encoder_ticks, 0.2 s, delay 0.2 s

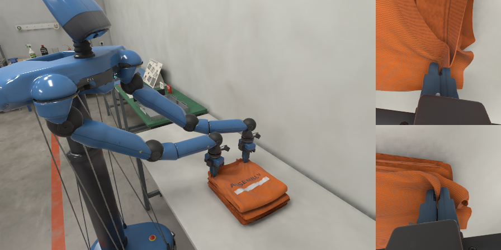R joints -45 47 43 3 -90 159, 501 220 80, -4 3 -100, -91 41 5, 6. L joints 18 45 48 4 -95 -154, 647 382 86, -2 -8 -100, -69 72 -5, 4. Torso joints 700. Base. Camera 742 -741 902, -32 83 -46, 94 34 -5
1536,2580,2537,2080,1024,3858,6,2252,2555,2593,2095,969,295,4,700,0,0,2048

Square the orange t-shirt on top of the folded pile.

1519,2568,2583,2039,995,3874,7,2268,2532,2655,2134,950,284,0,700,0,0,2048
